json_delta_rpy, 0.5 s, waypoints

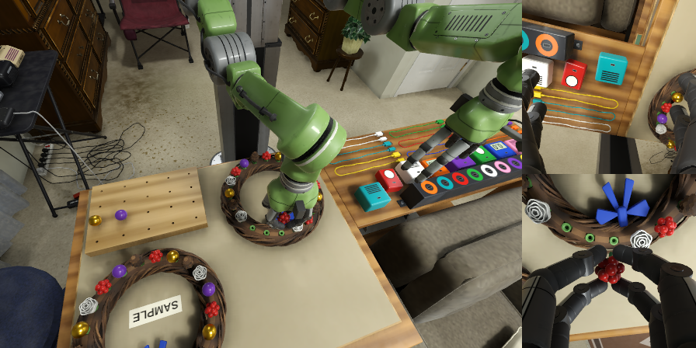R 636 -110 145, 0 0 -100, 16 99 0, 5, tips 19 -9 146, 18 11 146, -18 10 147, -18 -9 146. L 644 228 256, 0 0 -100, 19 -98 0, 126, tips 18 74 147, 18 -74 147, -18 -74 147, -18 74 147. Base. Camera 833 -257 627, -54 22 -81, 30 95 6

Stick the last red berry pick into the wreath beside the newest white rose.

{"right": {"position": {"x": 1.9, "y": 6.3, "z": -5.5}, "rotation": {"roll": 0.3, "pitch": -0.4, "yaw": 0.1}, "grip": 0.00, "thumb": {"thumb_x": -0.8, "thumb_y": 5.3, "thumb_z": -2.3}, "index": {"index_x": 0.0, "index_y": -6.7, "index_z": -3.1}, "middle": {"middle_x": 0.0, "middle_y": -8.3, "middle_z": -3.9}, "ring": {"ring_x": 0.0, "ring_y": 6.9, "ring_z": -2.7}}, "left": {"position": {"x": -0.2, "y": -1.3, "z": 0.4}}, "base": {"forward": -0.6, "left": -0.7, "turn_left": 0.0}}
